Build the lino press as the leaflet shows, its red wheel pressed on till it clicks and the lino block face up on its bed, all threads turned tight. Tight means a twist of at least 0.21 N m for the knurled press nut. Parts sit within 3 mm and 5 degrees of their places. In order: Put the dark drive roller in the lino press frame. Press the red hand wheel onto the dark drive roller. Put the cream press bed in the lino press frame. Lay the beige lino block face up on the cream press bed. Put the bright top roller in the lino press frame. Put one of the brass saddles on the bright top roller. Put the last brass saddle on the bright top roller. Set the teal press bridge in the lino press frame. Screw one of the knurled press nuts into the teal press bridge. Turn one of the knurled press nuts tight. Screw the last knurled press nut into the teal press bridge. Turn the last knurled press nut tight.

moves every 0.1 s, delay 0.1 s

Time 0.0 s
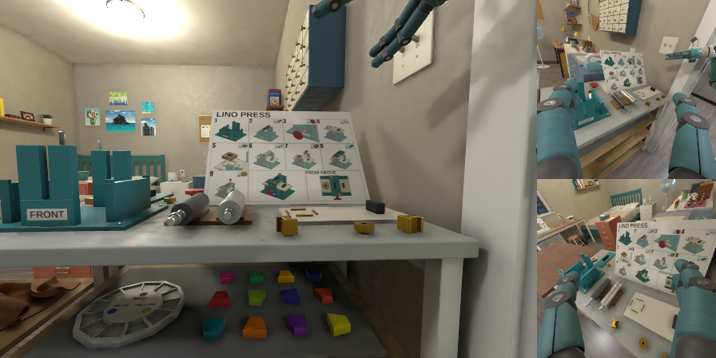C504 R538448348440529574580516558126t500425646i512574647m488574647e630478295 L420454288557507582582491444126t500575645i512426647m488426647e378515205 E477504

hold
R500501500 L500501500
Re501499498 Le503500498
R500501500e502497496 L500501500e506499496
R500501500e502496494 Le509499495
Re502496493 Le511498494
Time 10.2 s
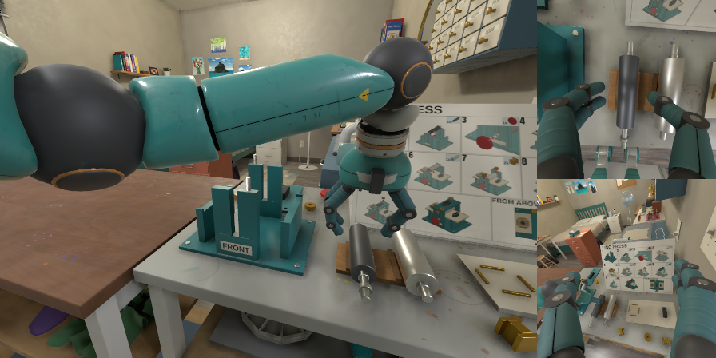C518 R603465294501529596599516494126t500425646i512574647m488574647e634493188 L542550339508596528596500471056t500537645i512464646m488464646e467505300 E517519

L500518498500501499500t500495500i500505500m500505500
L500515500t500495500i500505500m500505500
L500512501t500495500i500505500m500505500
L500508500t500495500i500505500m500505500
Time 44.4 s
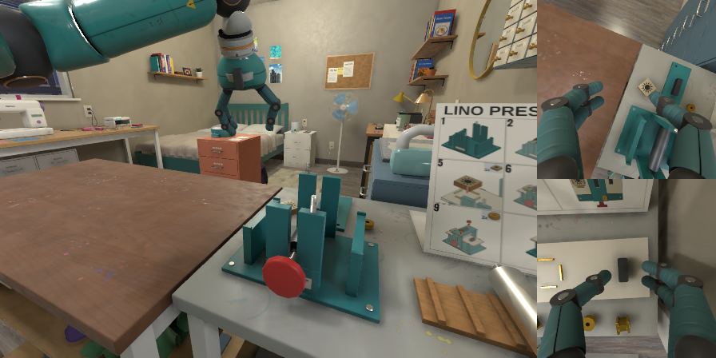C518 R650549281513593533593500463041t500470645i512529646m488529646e609493194 L493513383506589545600498491064t500541645i512460647m488460647e421483337 E546519

hold
L500500500
hold
hold
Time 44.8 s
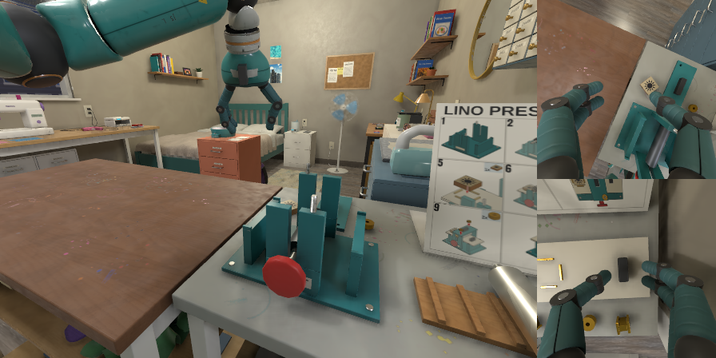C518 R650549281513593533593500463041t500470645i512529646m488529646e609493194 L493512383502590543600500494064t500541645i512460647m488460647e424483338 E546519

R499505502t500505500i500496500m500496500
R498510503
R498513504i500496500m500496500
R498513504500499500500t500505500i500496500m500496500
R498513503t500504500i500496500m500496500
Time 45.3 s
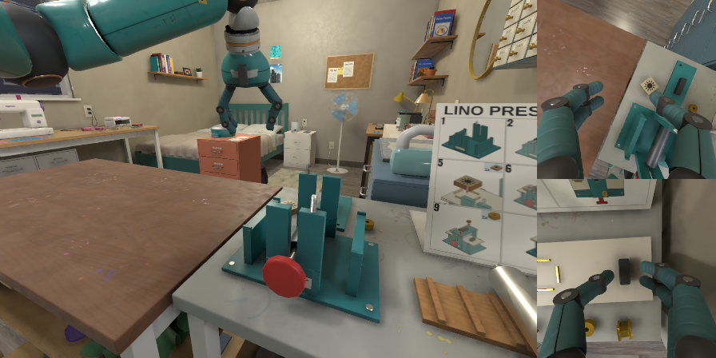C518 R649554282513593533593500463033t500475645i512525646m488525646e608495196 L493512383502590543600500494064t500541645i512460647m488460647e424483338 E546519

R499512501t500504500i500496500m500496500
R500509500t500504500i500496500m500496500
R500506500t500504500i500496500m500496500
Rt500504500i500496500m500496500
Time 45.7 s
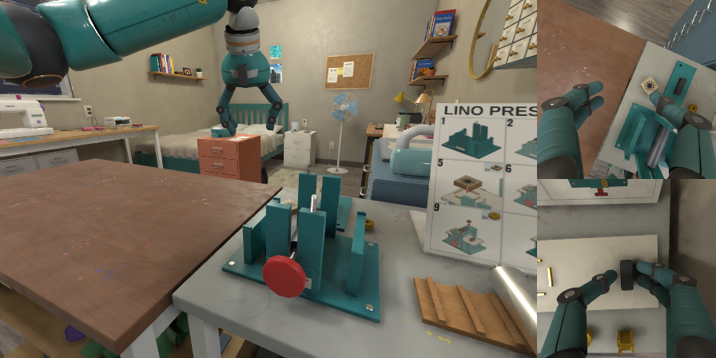C518 R649558283513593533593500464025t500479645i512521646m488521646e607497197 L493512383502590543600500494064t500541645i512460647m488460647e424483338 E546519

Rt500504500i500496500m500496500
R500500500t500504500i500496500m500496500
Rt500504500i500496500m500496500
Rt500499500i500496500m500496500
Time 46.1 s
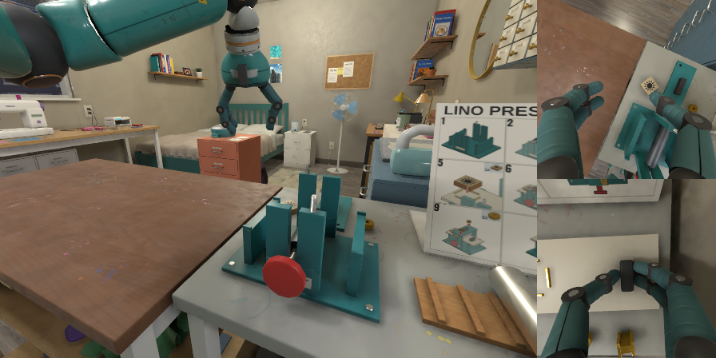C518 R649559283513593533593500464016t500484645i512517646m488517646e607497197 L493512383502590543600500494064t500541645i512460647m488460647e424483338 E546519

Rt500507498i500496499m500496499
Rt500520490i500485494m500486494
Rt500533480i500476488m500476488
Rt500534478i500474486m500474486
Ri500473487m500473487
Ri500473487
R500497500500500501500
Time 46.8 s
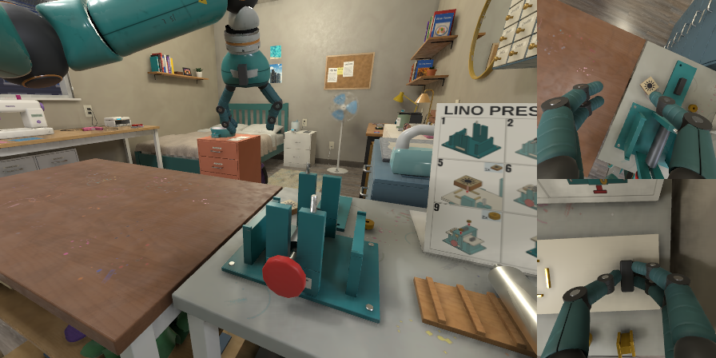C518 R649559283513593533593500464011t500486644i512515646m488515646e607497197 L493512383502590543600500494064t500541645i512460647m488460647e424483338 E546519

R499494500501500502500
R499488501501500503500
R498484501501500504500
R495481502502500503500
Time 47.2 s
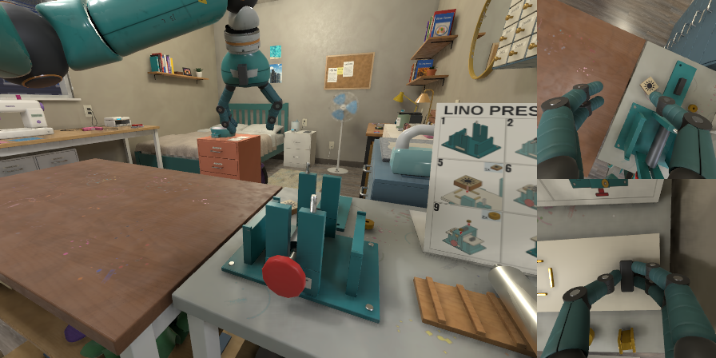C518 R648557283511593534593502463011t500486644i512514646m488515646e607496197 L493512383502590543600500494064t500541645i512460647m488460647e424483338 E546519

R493481502501500502500
R494485501500500502500
R496489502
R497495501
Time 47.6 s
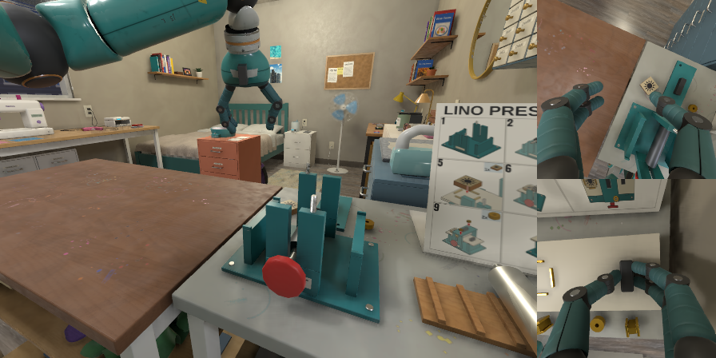C518 R646549283508593535593505464011t500486644i512514646m488515646e608493196 L493512383503590543600500494064t500541645i512460647m488460647e424483338 E546519

R499497500501500501500
hold
R500499500
hold
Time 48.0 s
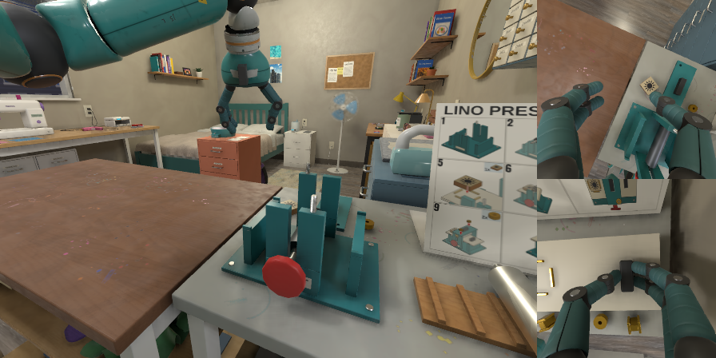C518 R646548284508593535593506464011t500486644i512514646m488515646e608493196 L493512383502590543600500494064t500541645i512460647m488460647e424483338 E546519

R498497501
R495494502
R488491505501500501500
R480489509502501501500
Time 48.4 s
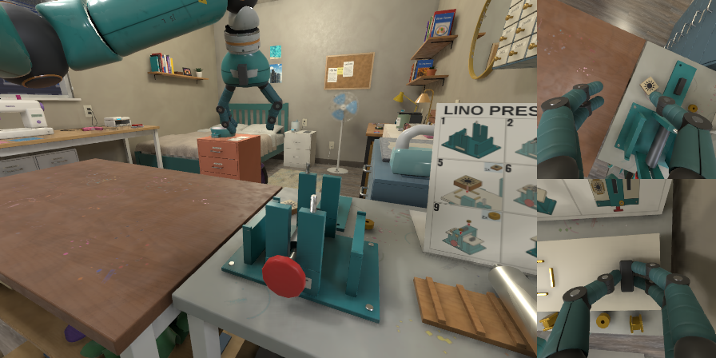C518 R644547284508593535593506464011t500486644i512514646m488515646e608492196 L493512383502590543600500494064t500541645i512460647m488460647e424483338 E546519

R470487515502501502500
R461485519503501502500
R454485522503500502500
R451487523503500502500
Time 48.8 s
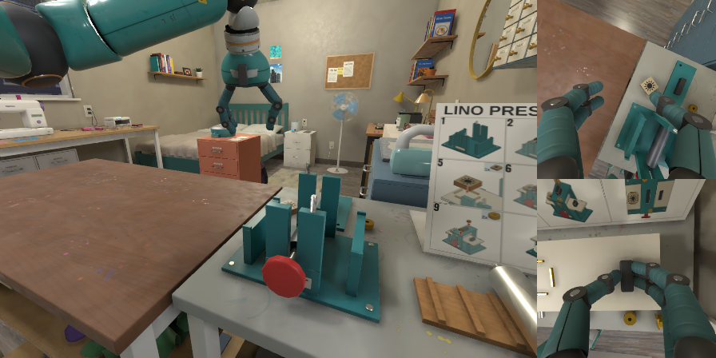C518 R627540292507592539592509463011t500486644i512514646m488515646e608492197 L493512383502590543600500494064t500541645i512460647m488460647e424483338 E546519

R450487524503501502500e494505515
R450487524503501503500
R450486524
R450486524502501502500
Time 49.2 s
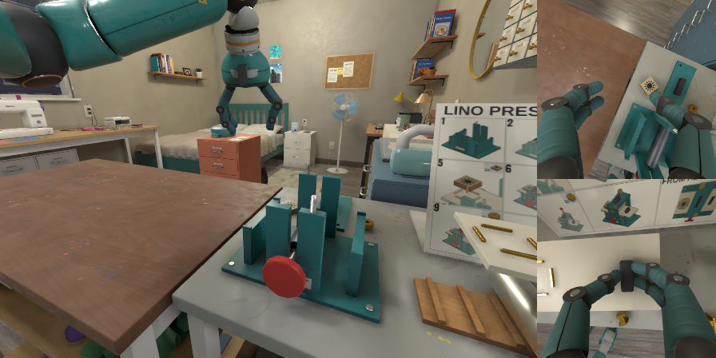C518 R608536302505591542592512462011t500486644i512514646m488515646e606493202 L493512383502590543600500494064t500541645i512460647m488460647e424483338 E546519

R450486524
R450486523
R449486523
R449486523
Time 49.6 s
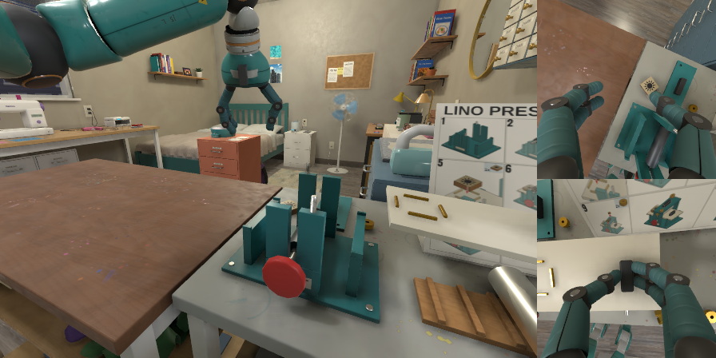C518 R587530312505590543591513461011t500486644i512514646m488515646e601492214 L493512383502590543600500494064t500541645i512460647m488460647e424483338 E546519

R450486524500501500500
R450486524
R450485523498500499500e470490538
R450485522497500499500
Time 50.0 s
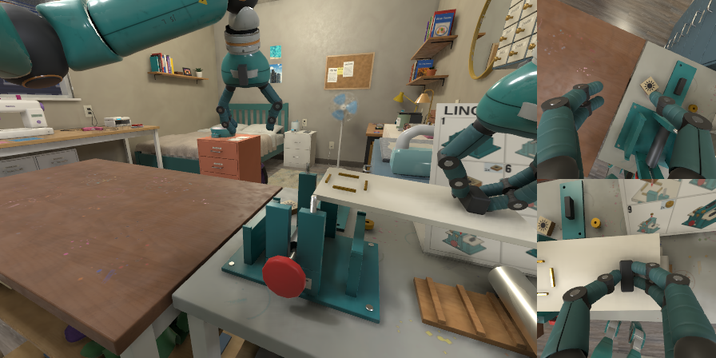C518 R565524322506591542591512460011t500486644i512514646m488515646e592488229 L493512383502590543600500494064t500541645i512460647m488460647e424483337 E546519

R450485522497500499500
R454485522497500499500
R460488518497500499500
R468490514498500499500
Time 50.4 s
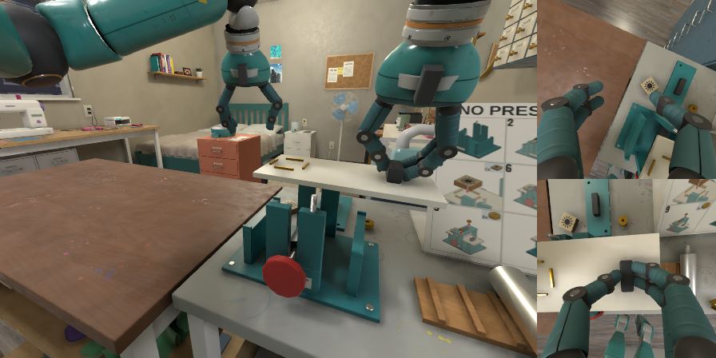C518 R542518332509593535591506460011t500486644i512514646m488515646e572479247 L493512383502590543600500494064t500541645i512460647m488460647e424483338 E546519

R479493510
R487495506500500500500
hold
R498498500
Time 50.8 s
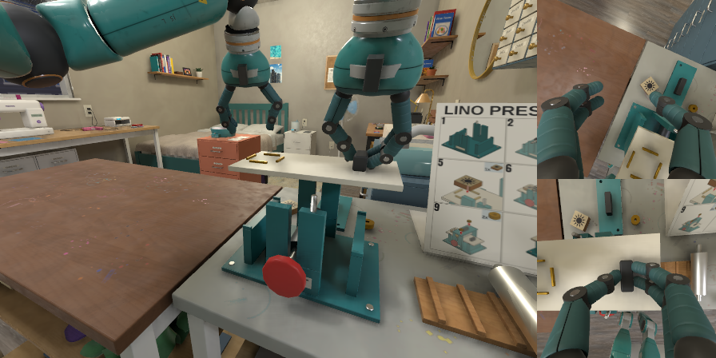C518 R535516335510593534591505460011t500486644i512514646m488515646e565476251 L493512383502590543600500494064t500541645i512460647m488460647e424483338 E546519

hold
hold
R500502499500500502500
R500506498
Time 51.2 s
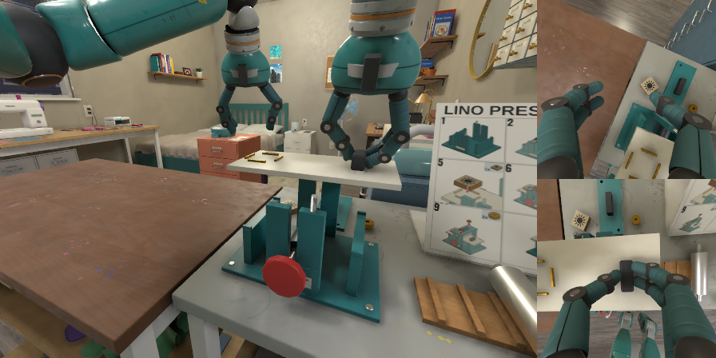C518 R535516335510593534591505460011t500486644i512514646m488515646e565476251 L493512383502590543600500494064t500541645i512460647m488460647e424483338 E546519

R500512498501499502500
R500517498502499501500
R500522498502499500500
R499523499502500500500
